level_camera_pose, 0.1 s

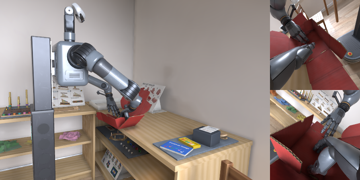R -67 436 1351, -5 100 -4, -59 0 80, 55, tips 17 11 124, 27 82 125, 6 82 124, -13 40 67. L -210 406 1527, -14 98 15, -65 -21 73, 29, tips 58 -103 74, 33 -143 96, 6 -153 101, -22 -145 96. Base. Camera 1216, 0 13 99, 100 -3 0
R483609588495600496441500580055t500500500i500500500m500500500r500500500 L447602632486598515435479573029t500500500i500500500m500500500r500500500 B500500500

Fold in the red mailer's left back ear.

R483610587495600494441502580056m500502502 L444601636485598515435479573028
